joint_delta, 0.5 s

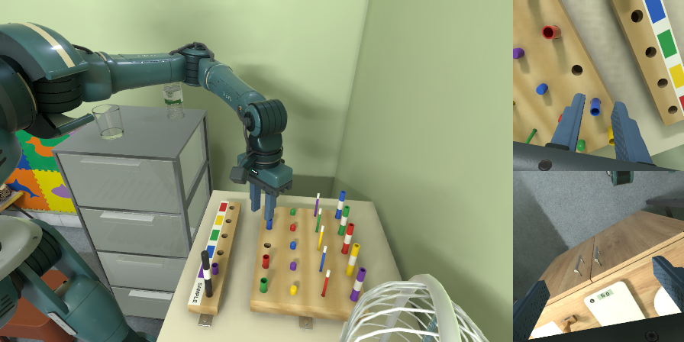R joints -7 118 34 124 128 -94 45, 306 -295 312, 0 0 -100, 0 100 0, 110. L joints 75 73 -83 111 -96 84 -76, 402 350 72, 0 -1 -100, -92 40 -1, 30. Torso joints 394. Base. Camera 568 -106 483, -31 78 -54, 93 38 2

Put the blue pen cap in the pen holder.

L475503493448488467448500 B500500500
